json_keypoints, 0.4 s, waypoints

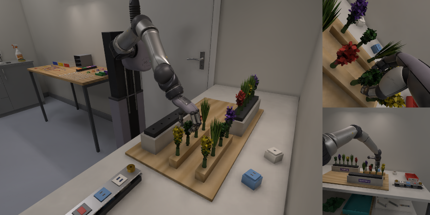R 628 -354 131, -1 0 -100, 100 1 -1, 38, tips 13 12 105, 18 63 106, 4 62 106, -11 57 102. Base. Camera 900 -848 453, -57 71 -41, 79 61 -3
{"arm": {"points": [628.6, -354.0, 250.5, 598.5, -354.7, 130.8, 656.5, -354.1, 130.3], "thumb": [12.6, 12.1, 104.9], "index": [17.7, 63.1, 105.6], "middle": [3.8, 62.3, 106.0], "ring": [-10.6, 56.5, 102.1]}, "base": [0.0, 0.0, 0.000]}

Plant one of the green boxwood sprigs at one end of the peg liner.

{"arm": {"points": [615.1, -335.4, 314.3, 586.6, -336.1, 194.5, 641.4, -335.6, 194.0], "thumb": [12.4, 13.5, 104.7], "index": [17.7, 62.0, 105.6], "middle": [3.8, 60.6, 104.8], "ring": [-10.7, 57.0, 102.1]}, "base": [0.0, -0.2, 0.000]}
